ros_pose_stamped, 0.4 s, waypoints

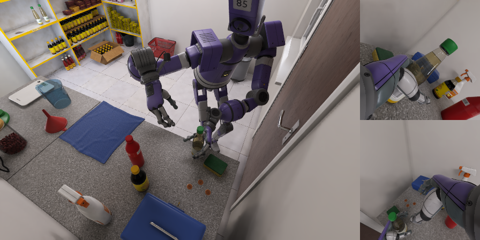R 431 -461 1164, 26 50 -82, 88 -47 -1, 70, tips 15 4 124, 24 89 125, 6 89 125, -10 40 66. L 463 -390 950, 16 -98 -14, -99 -16 0, 75, tips 15 -1 125, 21 -95 125, 4 -88 125, -13 -88 122. Camera 841 -563 1632, -62 20 -76, 30 95 0
right_pose: {position: {x: 0.4312, y: -0.4611, z: 1.1644}, orientation: {x: -0.819, y: -0.491, z: -0.253, w: 0.155}}
right_gripper: {position: 0.0699}
right_thumb: {thumb_x: 0.0149, thumb_y: 0.0044, thumb_z: 0.1244}
right_index: {index_x: 0.0237, index_y: 0.0894, index_z: 0.1252}
right_middle: {middle_x: 0.0063, middle_y: 0.0893, middle_z: 0.1251}
right_ring: {ring_x: -0.0098, ring_y: 0.0401, ring_z: 0.0659}
left_pose: {position: {x: 0.4626, y: -0.3903, z: 0.9497}, orientation: {x: 0.575, y: -0.490, z: 0.499, w: 0.425}}
left_gripper: {position: 0.0753}
left_thumb: {thumb_x: 0.0151, thumb_y: -0.0012, thumb_z: 0.1246}
left_index: {index_x: 0.0214, index_y: -0.0947, index_z: 0.1253}
left_middle: {middle_x: 0.0043, middle_y: -0.0882, middle_z: 0.1254}
left_ring: {ring_x: -0.0128, ring_y: -0.0880, ring_z: 0.1220}

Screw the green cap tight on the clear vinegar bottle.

right_pose: {position: {x: 0.4291, y: -0.4714, z: 1.1669}, orientation: {x: -0.812, y: -0.504, z: -0.249, w: 0.155}}
right_thumb: {thumb_x: 0.0149, thumb_y: 0.0045, thumb_z: 0.1244}
right_index: {index_x: 0.0237, index_y: 0.0894, index_z: 0.1248}
right_middle: {middle_x: 0.0062, middle_y: 0.0895, middle_z: 0.1251}
right_ring: {ring_x: -0.0098, ring_y: 0.0402, ring_z: 0.0652}
left_pose: {position: {x: 0.4621, y: -0.3881, z: 0.9499}, orientation: {x: 0.574, y: -0.490, z: 0.499, w: 0.425}}
left_gripper: {position: 0.0882}
left_thumb: {thumb_x: 0.0153, thumb_y: 0.0052, thumb_z: 0.1246}
left_index: {index_x: 0.0213, index_y: -0.0992, index_z: 0.1256}
left_middle: {middle_x: 0.0041, middle_y: -0.0980, middle_z: 0.1255}
left_ring: {ring_x: -0.0127, ring_y: -0.0983, ring_z: 0.1219}
